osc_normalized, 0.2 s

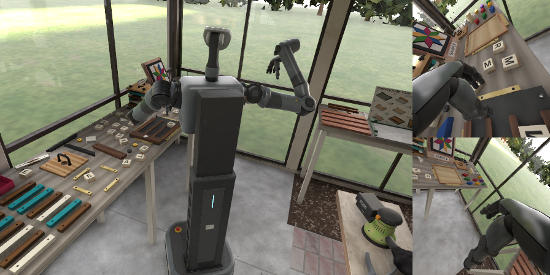R 362 -487 1296, 0 0 -100, 100 0 0, 96, tips 17 -13 122, 29 106 123, 6 107 125, -18 107 121. L 655 133 928, -1 1 -100, -96 29 1, 52, tips 17 -12 124, 27 -81 124, 6 -81 124, -13 -41 67. Base. Camera -1075 325 1744, 83 -24 -51, -23 -97 8

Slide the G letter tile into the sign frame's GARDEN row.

[0.000, 0.000, 0.000, 0.000, 0.000, 0.000, -1.00, 0.000, 0.000, 0.000, 0.000, 0.000, 0.000, 0.000, 0.000, 0.000, 0.000, 0.000, 0.000, 0.256, 0.031, -0.036, -0.006, 0.000, 0.198, -0.08, 0.000, 0.000, 0.000, 0.000, 0.000, 0.000, 0.000, 0.000, 0.000, 0.000, 0.000, 0.000, 0.000, 0.000, 0.000]
